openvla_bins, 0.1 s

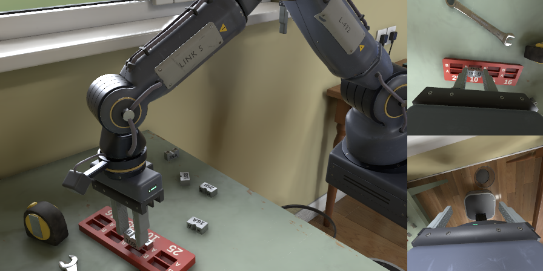R 272 -311 1111, 1 90 45, 84 -25 48, 110. L -116 156 631, 1 89 45, -79 -26 55, 34. Camera 474, -1 -89 -45

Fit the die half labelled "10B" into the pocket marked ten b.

128 128 128 128 128 128 255 128 129 129 128 128 128 56
